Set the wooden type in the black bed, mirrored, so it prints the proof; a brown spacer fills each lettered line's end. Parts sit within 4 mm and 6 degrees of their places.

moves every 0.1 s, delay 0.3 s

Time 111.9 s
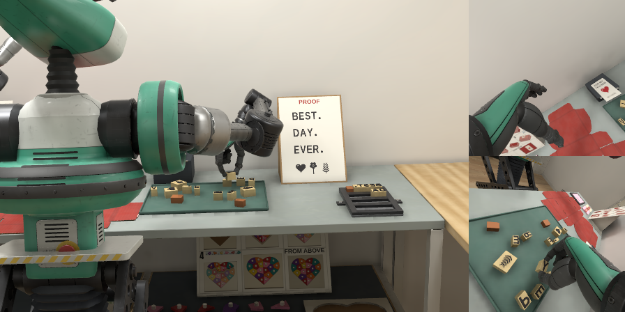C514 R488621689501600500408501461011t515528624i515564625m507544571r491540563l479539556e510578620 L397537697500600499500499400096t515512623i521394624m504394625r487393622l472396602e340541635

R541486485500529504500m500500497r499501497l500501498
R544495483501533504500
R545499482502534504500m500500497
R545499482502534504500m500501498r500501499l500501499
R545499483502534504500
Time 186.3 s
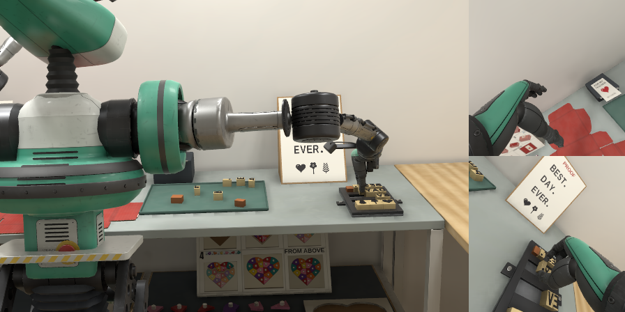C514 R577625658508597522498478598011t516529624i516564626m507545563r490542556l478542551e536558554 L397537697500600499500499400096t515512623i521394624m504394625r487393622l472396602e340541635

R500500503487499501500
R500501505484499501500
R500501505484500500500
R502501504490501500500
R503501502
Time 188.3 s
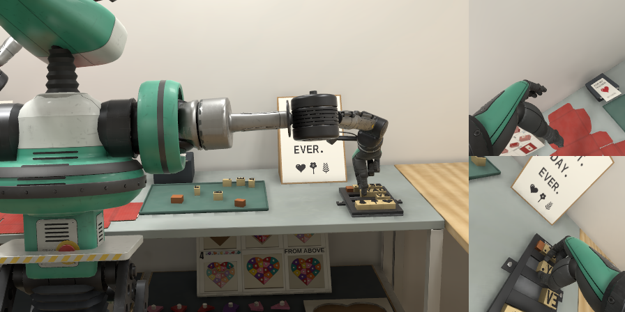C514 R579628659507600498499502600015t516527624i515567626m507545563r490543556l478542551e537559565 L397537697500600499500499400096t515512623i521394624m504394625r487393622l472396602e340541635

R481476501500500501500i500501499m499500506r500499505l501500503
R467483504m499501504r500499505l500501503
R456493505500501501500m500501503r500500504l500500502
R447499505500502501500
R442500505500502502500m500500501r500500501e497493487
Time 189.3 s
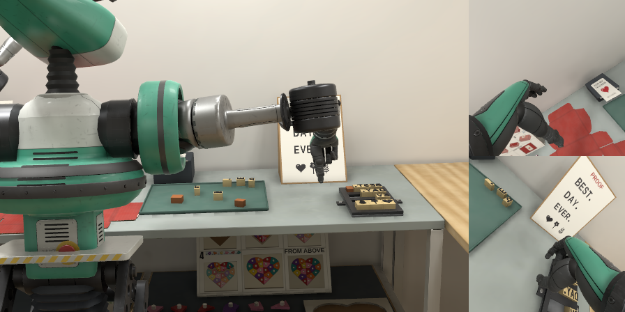C514 R546618660505600498502502600024t516520624i515574625m506543574r490540566l478540558e536552554 L397537697500600499500499400096t515512623i521394624m504394625r487393622l472396602e340541635

R439500504500502502500
R439500504
R439501504500502501500
R439500504500502501500
R439500504500502502500
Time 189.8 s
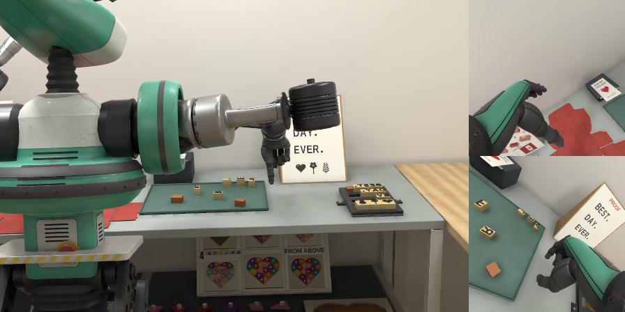C514 R514618661503600499505501600024t516520624i515574625m506543574r490540566l479539560e536552557 L397537697500600499500499400096t515512623i521394624m504394625r487393622l472396602e340541635

R439501504500502501500
R439501504500502501500
R442500504500502501500e489529550
R448501503500502501500e485525548
R457506503e484521540
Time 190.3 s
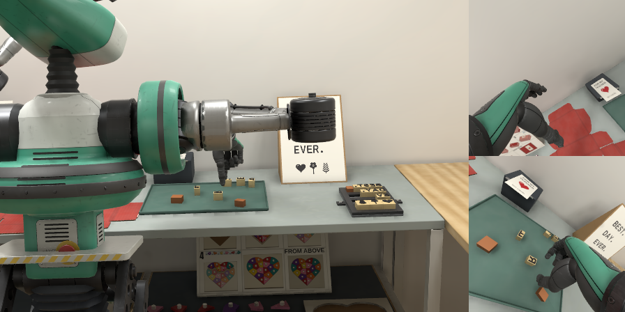C514 R481618662501600500509500600024t516520624i515574625m506543574r490540566l479539560e537563574 L397537696500600499500499400096t515512623i521394624m504394625r487393622l472396602e340541635

R467512502500501500500
R478512501
R487511500
R495506500
hold
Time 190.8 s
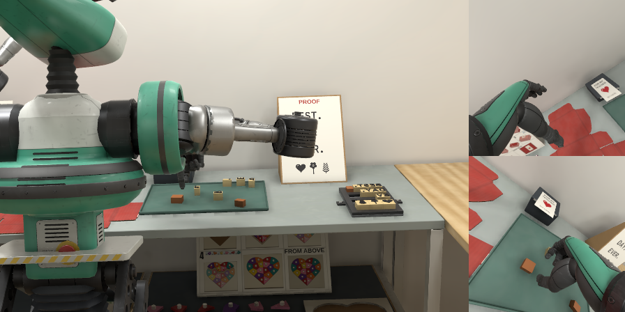C514 R456620663500600500513500599024t516520624i515574625m506543574r490540566l479539560e529576597 L397537697500600499500499400096t515512623i521394624m504394625r487393622l472396602e340541635

hold
hold
R498508500t500505500i500495500
R496516501499501500500t500510500i500490500
R497516500t500503500i500498500
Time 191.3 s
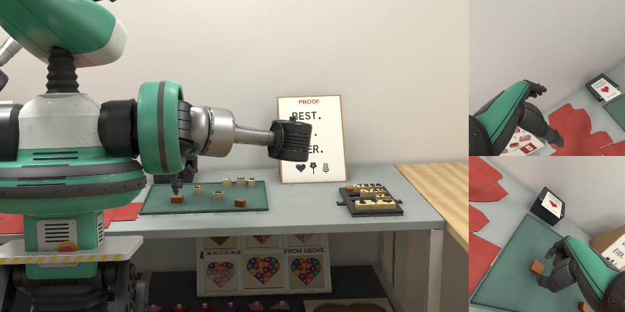C514 R453623663500600500513500599024t516520624i515574625m506543574r490540566l479539560e527579599 L397537697500600499500499400096t515512623i521394624m504394625r487393622l472396602e340541635

R500510500t500507499i501494499m500500498r500500498l500500498
R500505499t499503500i499497500m500500501r500501500l501500500
Ri499497500m500500501r500500501l500500501
Rt500501500i500499500m500500501r500500501l500500501
R500499500t501506498i501494498m500500498r500500498l500500498
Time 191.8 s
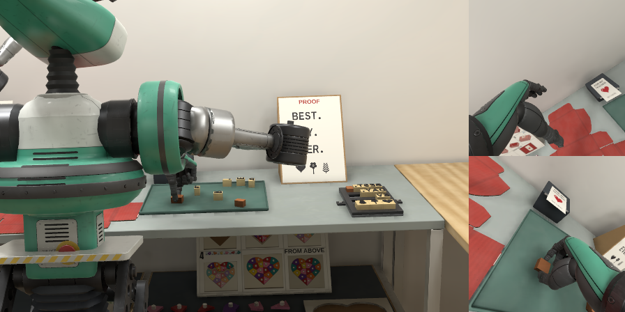C514 R452629664500600499514501599012t516528624i516567625m506543573r490540565l479539559e526581600 L397537697500600499500499400096t515512623i521394624m504394625r487393622l472396602e340541635

R500493500t501510497i502490497m500500497r500500497
R500485500m500500497r500500497l501500497
R502479500t501511497i501489497m500500497r500500497
R505477500m500500497r500500497l501500497
R514480499m500500497r500500497
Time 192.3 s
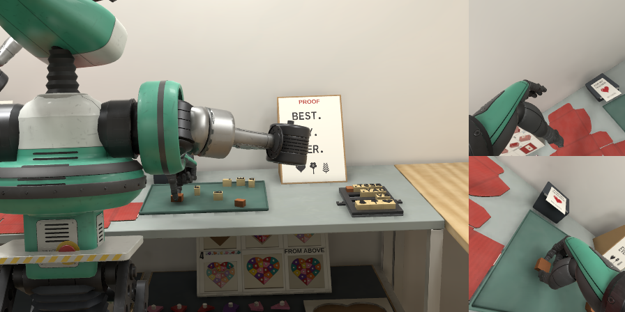C514 R452627664500600499514501599010t515530624i516566625m506543572r490540564l479539558e526581600 L397537697500600499500499400096t515512623i521394624m504394625r487393622l472396602e340541635

R526485498501499500500m500500497r500500497l500500498
R539492496502498499500m500500497r500500497l500500498
R550497495502498499500
R558499495503499500500m500500497r499501498l500501498
R562499495504498500500
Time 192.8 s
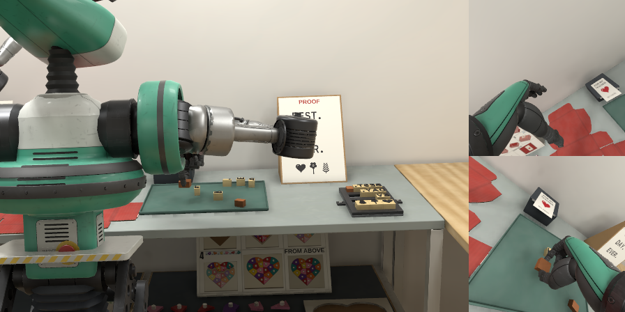C514 R460618663500600500513500599010t515530624i515566625m506543567r491540559l479539554e530576595 L396537697500600499500499400096t515512623i521394624m504394625r487393622l472396602e340541635

R564498494504498499500
R564499494504498499500m500501499r500501499l500501499e498469450
R564499495504498499500e495475457
R564499495504498500500e493479465
R564498494504498499500r500502499l500501500e492481474
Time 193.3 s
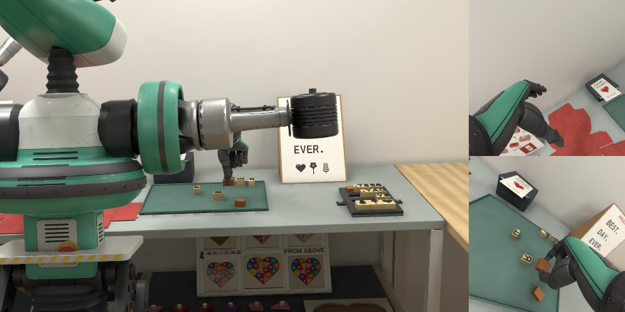C514 R492618662502600506509494599010t515530624i515566625m506543564r490541557l479540552e537558567 L397537696500600499500499400096t515512623i521394624m504394625r487393622l472396602e340541635

R564499494505498499500e493485480
R564499494505498499500e494489487
R564499495504498499500e497496492
R564500494504498499500e500506495
R564499494504498498500e502514496
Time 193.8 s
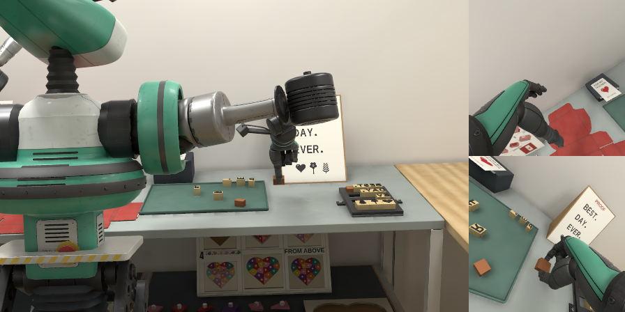C514 R525618660502599513505487599011t515530624i515566625m506544563r490543556l478542551e534548550 L397537696500600499500499400096t515512623i521394624m504394625r487393622l472396602e340541635

R560500494504498498500
R553502495503498499500
R544505496503499499500
R534509497502499499500
R522510497502499499500
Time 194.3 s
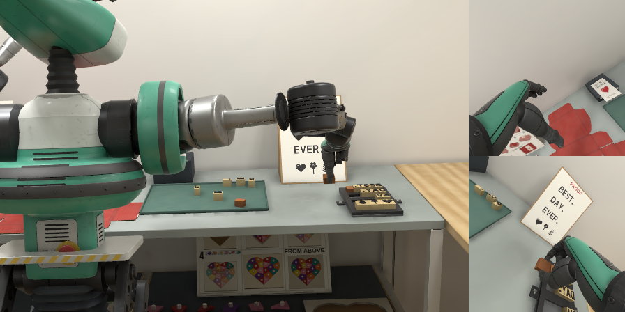C514 R556618659502598520501480598011t515530624i515566625m506544563r490543556l478542551e534552547 L397537696500600499500499400096t515512623i521394624m504394625r487393622l472396602e340541635

R512509498
R505505499
Rt500510497m500501500
hold
hold
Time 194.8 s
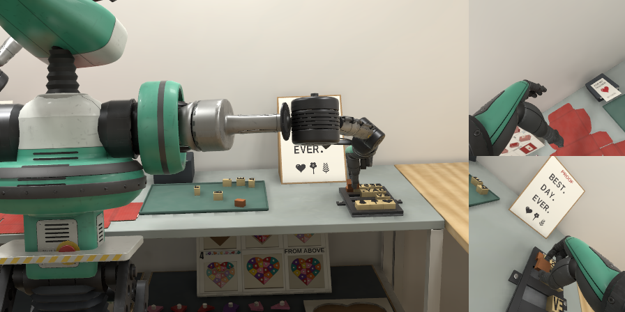C514 R572622658502597524499476597011t515530624i515566625m506544563r490543556l478542551e536559551 L397537697500600499500499400096t515512623i521394624m504394625r487393622l472396602e340541635

R500506500498500499500
R500512501497500499500
R502512501498500499500
R504508500
R504506499
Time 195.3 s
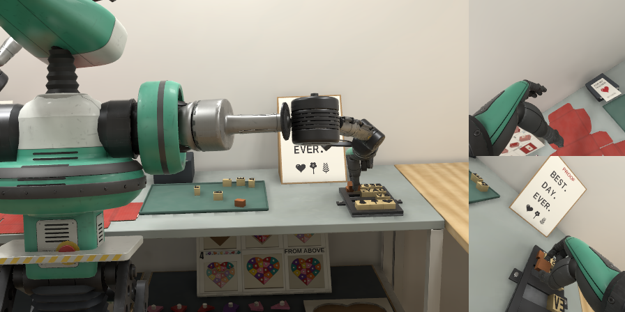C514 R572624658503597522499478598011t515530624i515566625m506545563r490543556l478542551e536559552 L397537696500600499500499400096t515512623i521394624m504394625r487393622l472396602e340541635

R502505499
R501504496
R500503494499500500500
R500502497493500501500
R501502502487499502500
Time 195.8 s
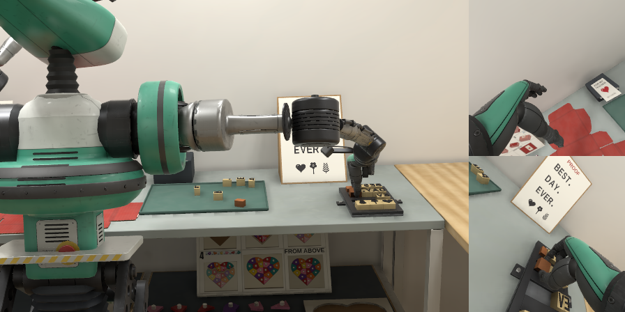C514 R574628658504598521499479598011t515530624i515566625m506545563r490543556l478542551e536560554 L397537696500600499500499400096t515512623i521394624m504394625r487393622l472396602e340541635

R501502504484499502500
R500501504484500502500
R500500503490501502500
R500500502496500501500
R500500501
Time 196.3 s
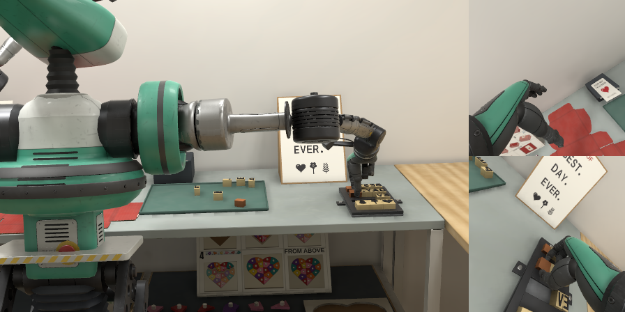C514 R574629658502600503498497600011t515531623i515567625m506545563r490543556l478542551e537559559 L396537697500600499500499400096t515512623i521394624m504394625r487393622l472396602e340541635

R500500501500500500500
hold
R499500501
hold
hold
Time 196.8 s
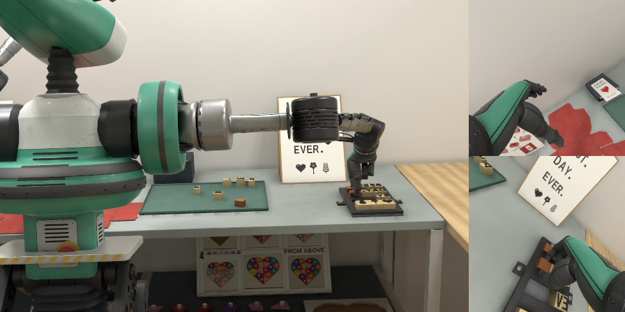C514 R574629658500600497498503600011t515530624i515566625m506545563r490543556l478542551e537560564 L397537696500600499500499400096t515512623i521394624m504394625r487393622l472396602e340541635

R500501500t500507498i502492498
Rt500503500i501497500
Rt500499500i500501500
R500500500i499502500
hold
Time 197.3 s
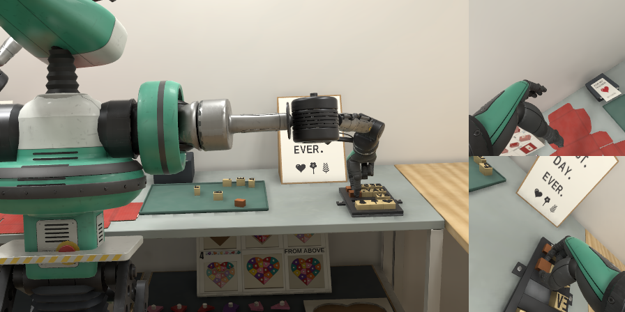C514 R574629658500600497499503600012t515529624i515566625m506545563r490543556l478542551e537560564 L397537696500600499500499400096t515512623i521394624m504394625r487393622l472396602e340541635

R500499500i500501500
R500498500
R500496500
R500492500
R499489500
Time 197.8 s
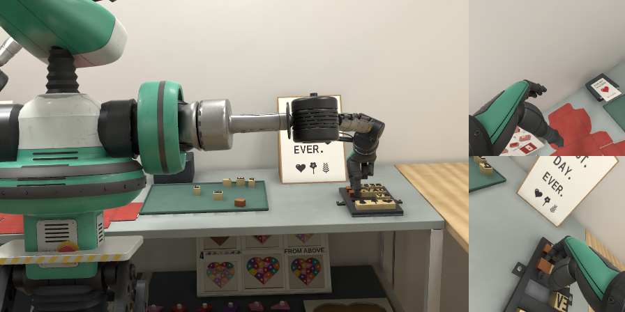C514 R574629658500600497498503600014t515528624i515568625m506545563r490543556l478542551e537560564 L397537697500600499500499400096t515512623i521394624m504394625r487393622l472396602e340541635

R500487500
R500487499
R500491500
hold
hold
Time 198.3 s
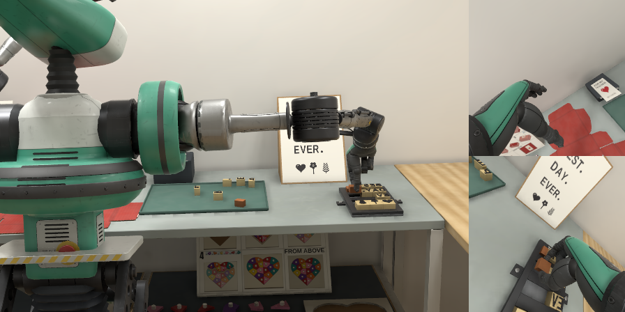C514 R573625658501600497498503600014t515528624i515568625m506545563r490543556l478542551e537560563 L397537697500600499500499400096t515512623i521394624m504394625r487393622l472396602e340541635

hold
R492492504t500499500i500501500m500498511r500497510l501497509
R483486510t501504500i501497500m500498510r500497509l501497508
R472489516t501508498i501492498m500500504r500499504l501499503
R462496521500499501500t501510498i501490498m500500497r500500497l501500497
R454499527t500495501i499502501m500500503r500500502l500500502
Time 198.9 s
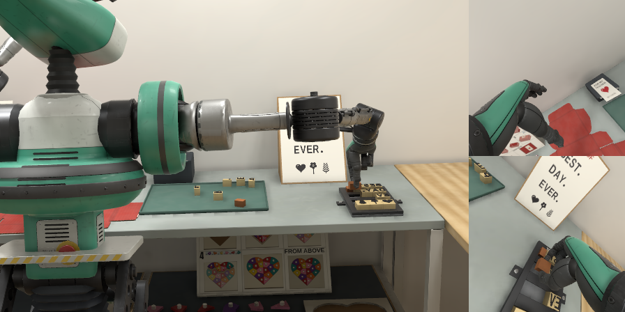C514 R572622659500600497498503600014t515528624i515568625m507544566r490541558l478541553e537559562 L397537697500600499500499400096t515512623i521394624m504394625r487393622l472396602e340541635

R459499525m500500502r500500502l500500502
R478500513501500500500m500500502r500500502l500500502
Rm500500502r500500502l500500501
hold
R500499499
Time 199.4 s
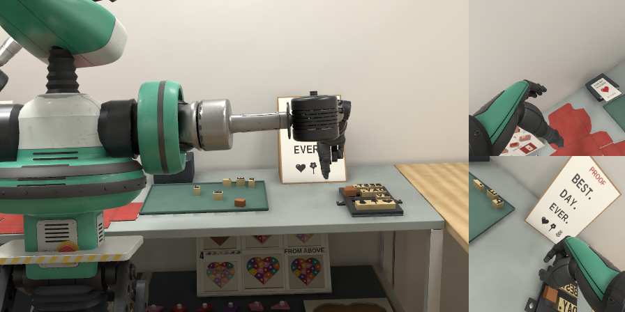C514 R553619670500600497498503600010t515530624i515565625m507543573r490540564l479539559e537560565 L397537697500600499500499400096t515512623i521394624m504394625r487393622l472396602e340541635

hold
R500500500t500499500i500501500
R505500497t500497500i500503500
R512501492
R521500486501500500500
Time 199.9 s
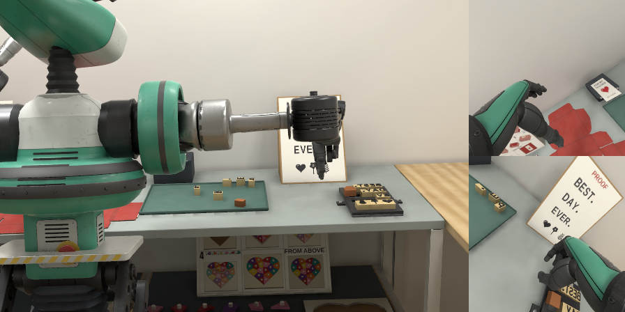C514 R551619670500600498498502600014t515527624i515567625m507543574r490540566l479539559e537560565 L397537697500600499500499400096t515512623i521394624m504394625r487393622l472396602e340541635

R528500482
R530500481502500500500
R526501483
R519503488
R512507493
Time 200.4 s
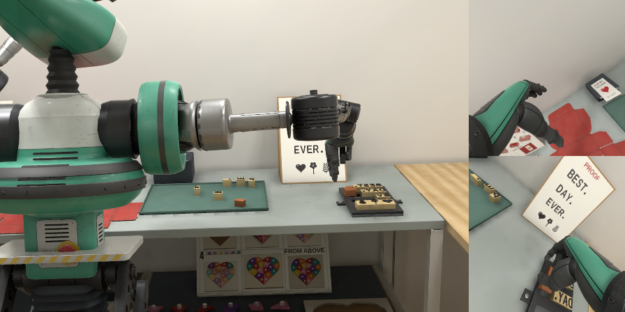C514 R561619664500600499498501600018t515524624i515570625m507543574r490540566l479539559e537559562 L397537697500600499500499400096t515512623i521394624m504394625r487393622l472396602e340541635

R505506497500499500500
hold
R500500499
hold
hold
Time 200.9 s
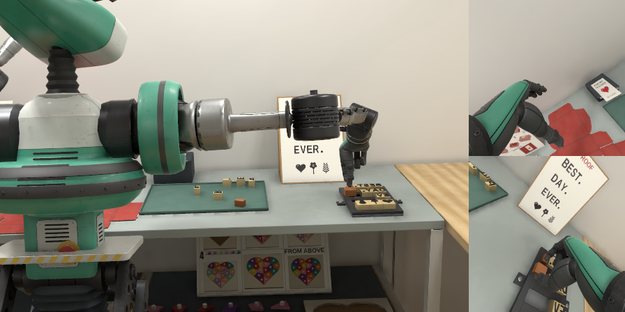C514 R569622660500600500497500600018t515524624i515570625m507543574r490540566l479539559e537558561 L397537697500600499500499400096t515512623i521394624m504394625r487393622l472396602e340541635

R500506500500501500500
R499514500500502501500
R499516500
R500511500500501500500
R500506500
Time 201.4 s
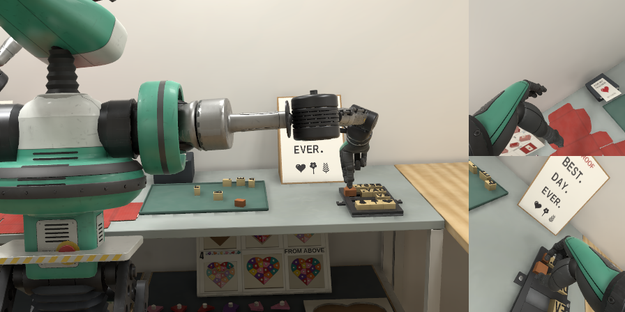C514 R569623660499600500498500600018t515524624i515570625m507543574r490540566l479539559e537559561 L397537696500600499500499400096t515512623i521394624m504394625r487393622l472396602e340541635

hold
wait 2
Rt500504500i500497500
Rt500505500i500496500
Rt500505500i500496500
Rt500501500i500499500
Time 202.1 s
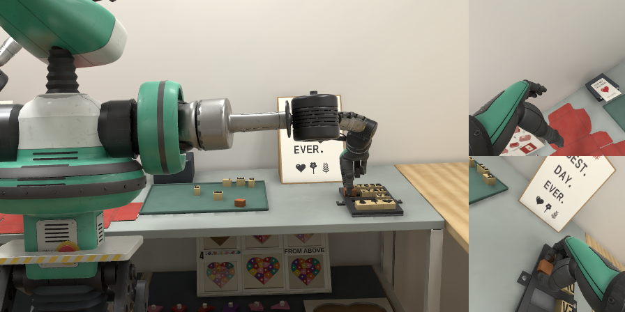C514 R569628660499600500499500600018t515524624i515569625m507543574r490540566l479539559e537559562 L397537696500600499500499400096t515512623i521394624m504394625r487393622l472396602e340541635

Rt500505499i500495499m500500499r500500499l500500499
Rt500510497i501490497m500500497r500500497l501500497
R500498500t501511497i502489497
R500491500t501512497i502488497m500500497r500500497l501501497
R500484500m500500497r500500497
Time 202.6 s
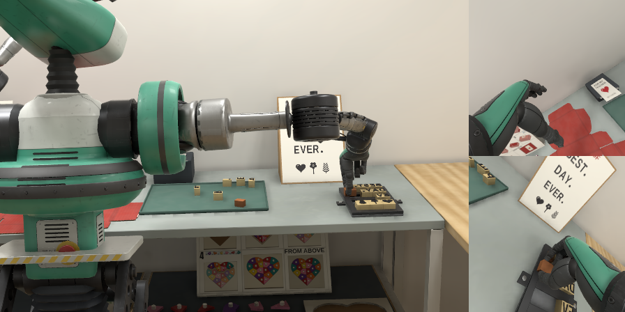C514 R569628660499600500499500600012t515528624i515566625m507543574r490540566l479539559e537559562 L397537697500600499500499400096t515512623i521394624m504394625r487393622l472396602e340541635

R500479499t501511497i501489497m500500497r500500497l500500498
R500478498501500500500m500500497r500500497l500500498
R502481496505500499500
R503489495510500498500m500500497r500501497l500501498
R503503494513500498500
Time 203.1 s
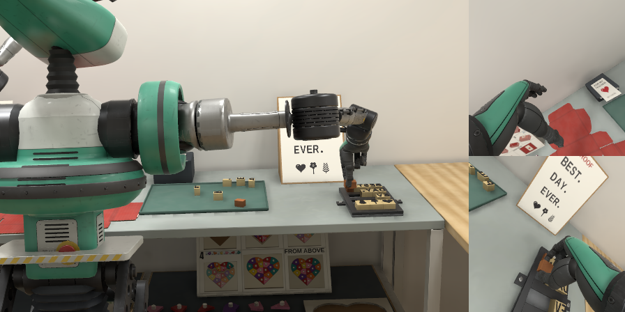C514 R569621660499600500499500600011t515529624i515565625m507543569r490540561l479540555e537558561 L397537697500600499500499400096t515512623i521394624m504394625r487393622l472396602e340541635

R503513494514500498500m500500497l500501498
R503515495511500498500m500501498r499501499
R502511497507500498500
R501505498
R500501499501500500500m500501499r500501499l500501499
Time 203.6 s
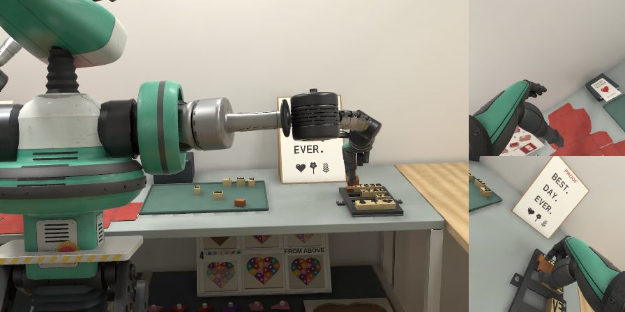C514 R570620659502598517498483598010t515529624i515565625m507543565r491541557l479541552e536557553 L397537696500600499500499400096t515512623i521394624m504394625r487393622l472396602e340541635

hold
hold
hold
R499505500500501502500
R500510500499502503500
R503510500
